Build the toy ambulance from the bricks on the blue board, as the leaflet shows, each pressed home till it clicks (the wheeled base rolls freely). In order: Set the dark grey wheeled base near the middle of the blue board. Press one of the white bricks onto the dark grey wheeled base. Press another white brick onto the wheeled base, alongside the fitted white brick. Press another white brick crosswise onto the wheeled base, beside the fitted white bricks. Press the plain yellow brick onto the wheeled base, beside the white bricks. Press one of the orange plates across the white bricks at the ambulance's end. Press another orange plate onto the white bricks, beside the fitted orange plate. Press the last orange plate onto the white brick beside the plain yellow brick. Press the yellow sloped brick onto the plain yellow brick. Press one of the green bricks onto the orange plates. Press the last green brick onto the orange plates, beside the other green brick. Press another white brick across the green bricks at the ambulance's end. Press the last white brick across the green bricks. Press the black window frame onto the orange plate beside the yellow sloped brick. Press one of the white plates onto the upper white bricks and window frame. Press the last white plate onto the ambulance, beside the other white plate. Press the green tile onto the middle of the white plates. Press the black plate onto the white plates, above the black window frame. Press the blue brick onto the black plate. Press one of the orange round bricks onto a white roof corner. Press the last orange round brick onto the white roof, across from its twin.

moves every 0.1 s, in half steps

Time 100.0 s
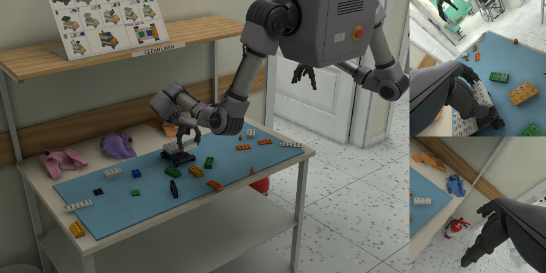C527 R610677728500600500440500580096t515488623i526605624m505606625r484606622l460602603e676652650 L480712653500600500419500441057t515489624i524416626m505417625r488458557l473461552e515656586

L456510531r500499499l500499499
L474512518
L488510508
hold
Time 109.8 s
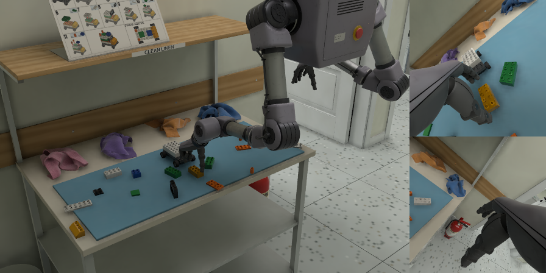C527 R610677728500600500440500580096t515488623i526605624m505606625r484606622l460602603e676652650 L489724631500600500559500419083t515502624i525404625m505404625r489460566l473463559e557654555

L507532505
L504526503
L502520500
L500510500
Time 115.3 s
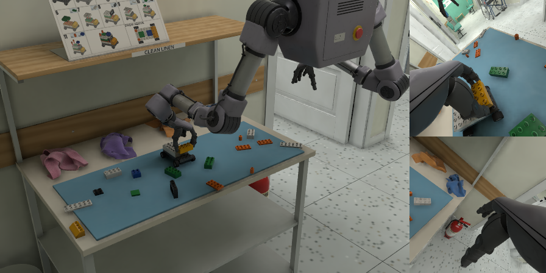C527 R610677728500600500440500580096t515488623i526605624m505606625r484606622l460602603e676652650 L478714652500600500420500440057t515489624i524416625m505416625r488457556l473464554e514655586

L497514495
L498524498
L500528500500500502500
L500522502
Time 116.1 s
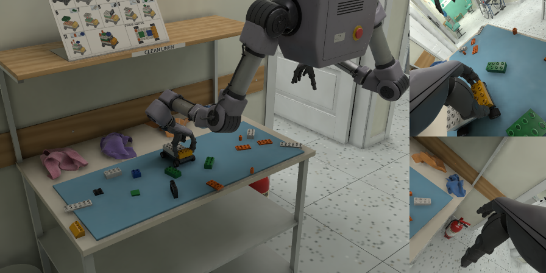C527 R610677728500600500440500580096t515488623i526605624m505606625r484606622l460602603e676652650 L477720652499600500420499441057t515489624i524416625m505416625r488457556l473464554e515656589

L500506500
hold
hold
hold
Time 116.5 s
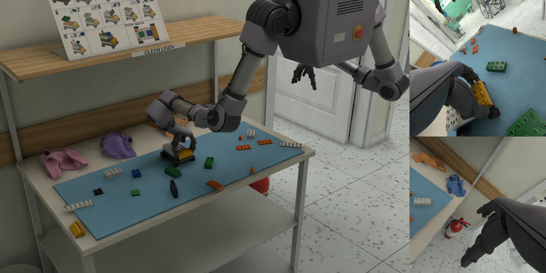C527 R610677728500600500440500580096t515488623i526605624m505606625r484606622l460602603e676652650 L477721652499600500420499441057t515489624i524417625m505417625r488457556l473464554e515656589

hold
hold
hold
L502500498
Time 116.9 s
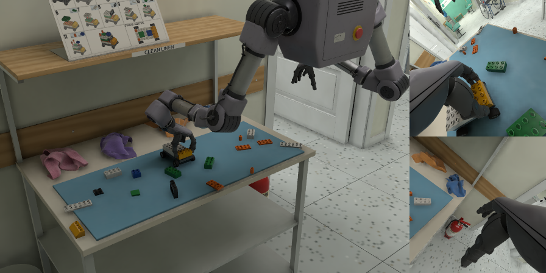C527 R610677728500600500440500580096t515488623i526605624m505606625r484606622l460602603e676652650 L477721652499600500420499441057t515489624i524417625m505417625r488457556l473464554e515656589

L502496498
hold
hold
L500502500
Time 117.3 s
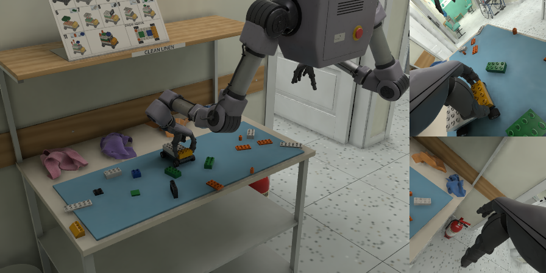C527 R610677728500600500440500580096t515488623i526605624m505606625r484606622l460602603e676652650 L477720652499600500420499440057t515489624i524416625m505417625r488457556l473464554e515656588

hold
L500504500
L500504500
hold
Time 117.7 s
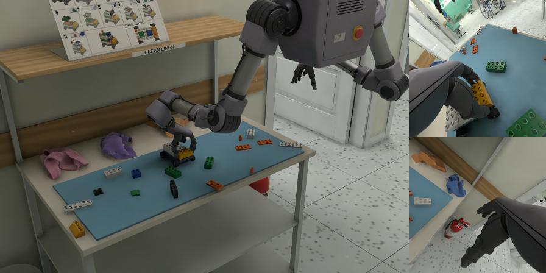C527 R610677728500600500440500580096t515488623i526605624m505606625r484606622l460602603e676652650 L477721652499600500420499441057t515489624i524416625m505417625r488457556l473464554e515656589

hold
hold
hold
hold
L500506500
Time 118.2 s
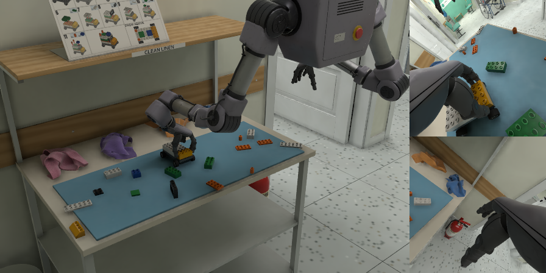C527 R610677728500600500440500580096t515488623i526605624m505606625r484606622l460602603e676652650 L477721652499600500420499441057t515489624i524416625m505417625r488457556l473464554e515656589

L502510498
L505516497
L507520493498500498500
L508526491
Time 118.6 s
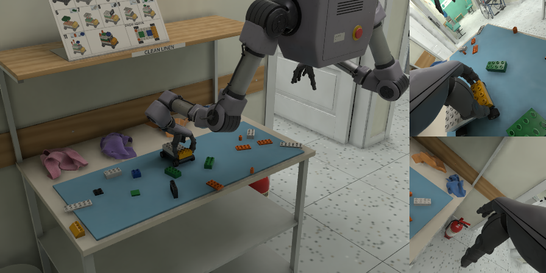C527 R610677728500600500440500580096t515488623i526605624m505606625r484606622l460602603e676652650 L477721652500600500420500441057t515489624i524417625m505417625r488457556l473464554e515656589

L510528490
L510530488496500499500
hold
hold
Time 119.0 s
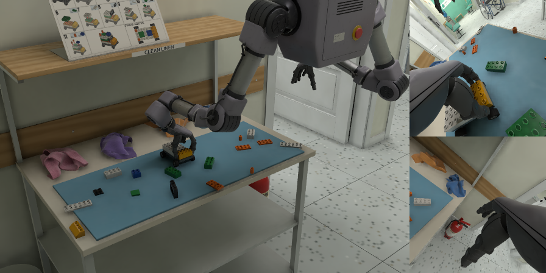C527 R610678729500600500440500580096t515488623i526605624m505606625r484606622l460602603e676652650 L477721652500600500420500441057t515489624i524417625m505417624r488457556l473464554e515656589

L505520493498500500500
L505514495
L503512494
hold
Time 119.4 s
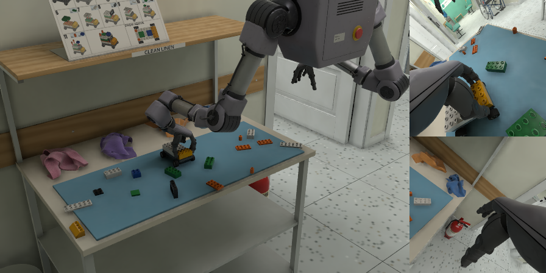C527 R610678728500600500440500580096t515488623i526605624m505606625r484606622l460602603e676652650 L477721652500600500419500441057t515489624i524417625m505417624r488457556l473464554e515656589

hold
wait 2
L500506498
L500500500
L500496500
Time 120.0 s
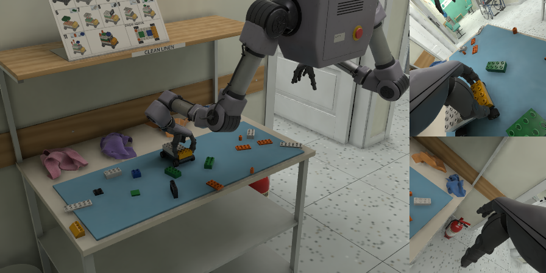C527 R610677728500600500440500580096t515488623i526605624m505606625r484606622l460602603e676652650 L477721652500600499419500441057t515489624i524417625m505417624r488457556l473464554e514656590

L500494500
hold
L500500500
L502502500
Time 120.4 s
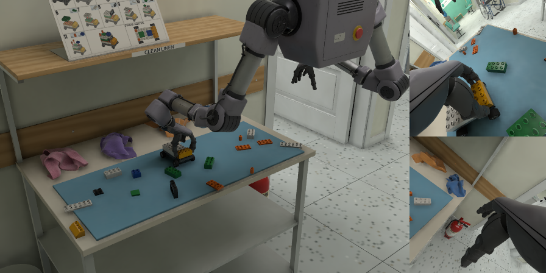C527 R610677728500600500440500580096t515488623i526605624m505606625r484606622l460602603e676652650 L477720652500600499420499441057t515489624i524417625m505417625r488457556l473464554e514656589

L502502502
L500504502
hold
L500504500
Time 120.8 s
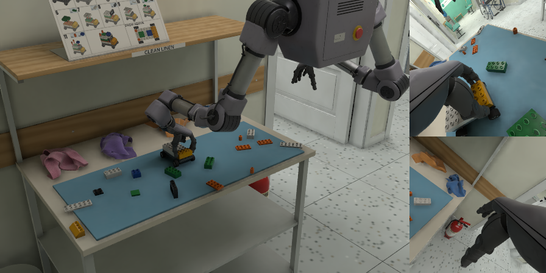C527 R610677728500600500440500580096t515488623i526605624m505606625r484606622l460602603e676652650 L477721652500600499420499441057t515489624i524417625m505417625r488457556l473464554e514656590

hold
L500502500
L500502500
hold
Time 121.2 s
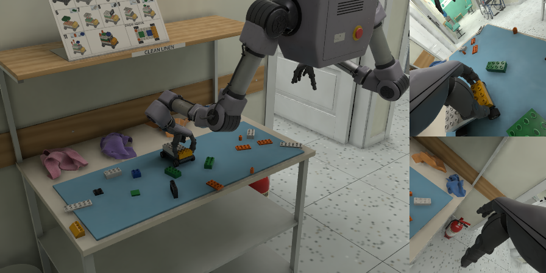C527 R610677728500600500440500580096t515488623i526605624m505606625r484606622l460602603e676652650 L477721652500600499419499441057t515489624i524417625m505417625r488457556l473464554e515656590

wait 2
L500504498
L502506498
L503510496
L505516495
L507520493
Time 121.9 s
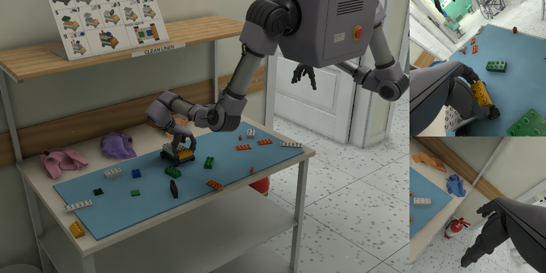C527 R610677728500600500440500580096t515488623i526605624m505606625r484606622l460602603e676652650 L477721652500600500419499441057t515489624i524417625m505417625r488457556l473464554e515656590

L508524491
L510528490
L510526492
L510524492496500497500
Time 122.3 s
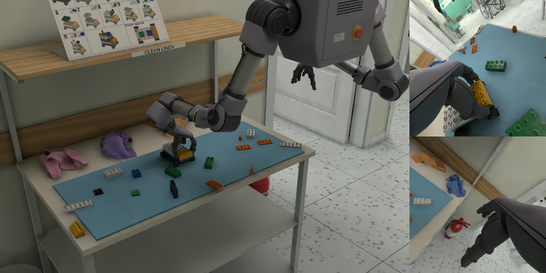C527 R610677728500600500440500580096t515488623i526605624m505606625r484606622l460602603e676652650 L477722652499600500419500441057t515489624i524417625m505417624r488457556l473464554e515656590

hold
L505516495498500500500
L503510496
L503508496
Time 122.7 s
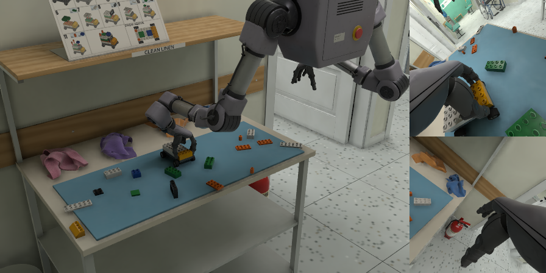C527 R610678728500600500440500580096t515488623i526605624m505606625r484606622l460602603e676652650 L477722652500600500419500441057t515489624i524417625m505417624r488457556l473464554e515656590

hold
L502510498
hold
hold
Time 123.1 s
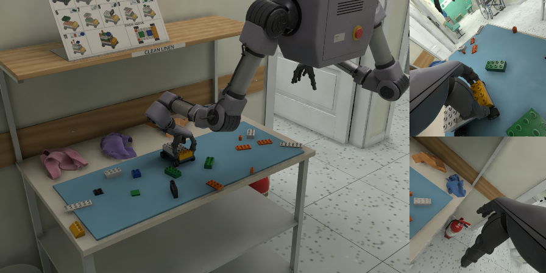C527 R610677728500600500440500580096t515488623i526605624m505606625r484606622l460602603e676652650 L477722652500600499419500441057t515489624i524417625m505417624r488457556l473464554e515656590

hold
L502506498500500500500t503470495i499515499m500514498
L500502500t501490500i500505500m500505500
Lt500501500i500499500m500500501
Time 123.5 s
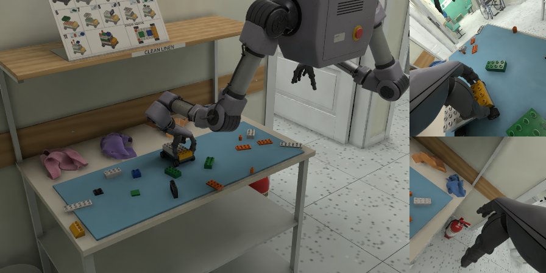C527 R610677728500600500440500580096t515488623i526605624m505606625r484606622l460602603e676652650 L477722652500600500419500441058t516490624i524417625m505417625r488457556l473464554e515656590

Lm500499500
L500502498i500499500
L500500498t500500499i500499500m500499499
L500488500t500502500i500497500m500498500
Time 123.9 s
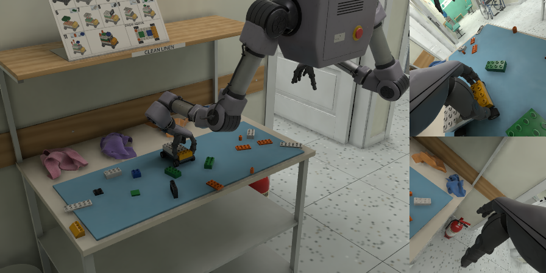C527 R610677728500600500440500580096t515488623i526605624m505606625r484606622l460602603e676652650 L477722652500600499419500441062t515492624i524415625m505415625r488457556l473464554e515656590

L500476500t500507500i501493500m500493500r500501503l500500502
L500464500t500508500i501492500m500492500r500501505l500499503
L500464500t500504500i500496500m500494500r500501505l500499504
L500476500i500501500m500499500r500501505l500499503
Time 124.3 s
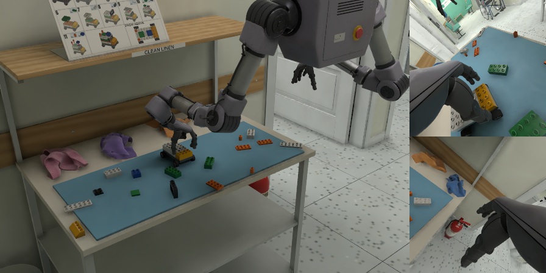C527 R610677728500600500440500580096t515488623i526605624m505606625r484606622l460602603e676652651 L477716652500600499419499441077t515499624i525407625m505408625r488458560l473463557e514655588

Lt500498500i500502500m500502501r500501505
Lr500501504l500500501
L500500500l500500501
Lr500501501
Lt499501500i500498500m500505499
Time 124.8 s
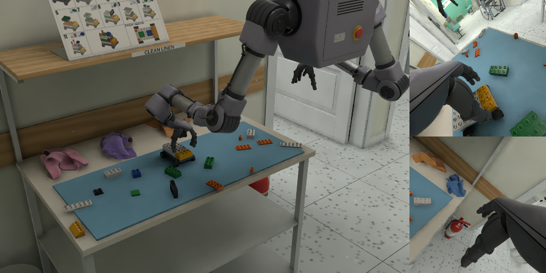C527 R610677728500600500440500580096t515488623i526605624m505606625r484606622l460602603e676652650 L477715652500600499419500441073t515498624i525409625m505409626r489460566l473463559e514655587

Lt500506501i501493501m500523491
Lt500511500i501489500m500542469
Lt500512499i501489499m500539455
Lt500509498
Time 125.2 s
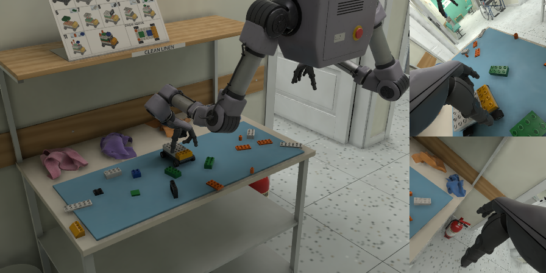C527 R610677728500600500440500580096t515488623i526605624m505606625r484606622l460602603e676652650 L477715652500600499419500441069t515508624i526398625m505451596r489460566l473463559e514655587

hold
Lm500502493
Lm500500495
L502498498t500494502i500502501
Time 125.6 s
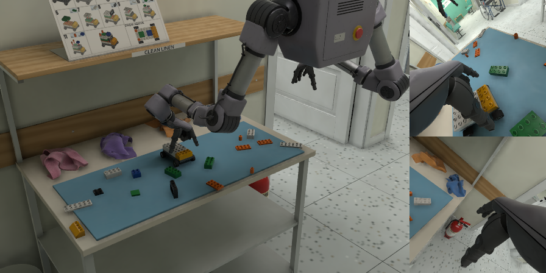C527 R610677728500600500440500580096t515488623i526605624m505606625r484606622l460602603e676652650 L477715652500600499419500441072t515513623i526395625m505457576r489460566l473463559e514655587

L508492487500498500500t500490501i499505501
L517488473500494500500t500488501i499508501
L533492449500488500500t500488499i499509500
L547498431502484498500t500489494i499510500
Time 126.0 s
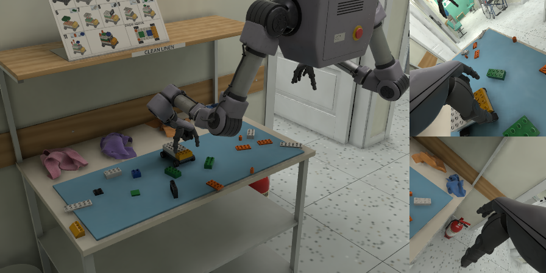C527 R610677728500600500440500580096t515488623i526605624m505606625r484606622l460602603e676652650 L481713647500600499422499437055t515499624i525404626m505456574r489460566l473463559e516655579

L558506413503482496500t500489490i499510496
L561510407503482496500t500490486i499510491
L561516407502480498500t500491489i499510487
L560520411502480498500t500497494i499509488
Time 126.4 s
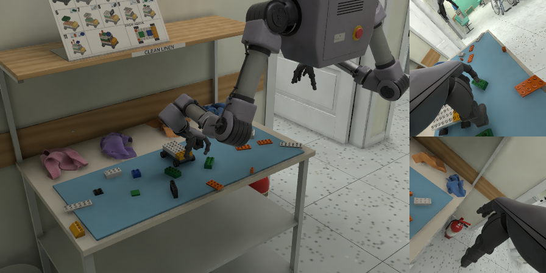C527 R610677728500600500440500580096t515488623i526605624m505606625r484606622l460602603e676652651 L493715629501600501431501428033t515485611i524419617m505456574r489460566l473463559e521648552

L552524422502484498500t500497498i500504494
L542524434502486498500i500503497
L528524456502490498500t501494499i500502500m500500499
L517522473t500499500i500500499m500501500
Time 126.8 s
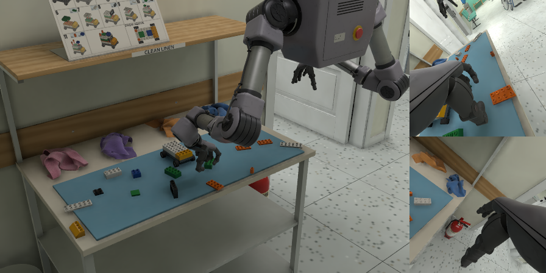C527 R610677728500600500440501580096t515488623i526605624m505606625r484606622l460602603e676652651 L502719615501600502439503421027t515482609i524424610m505456574r489460566l473463559e526639536

L508514489500498500500t500499500i500502499m500501500
Lt500502500i500500499
hold
Lm500499500
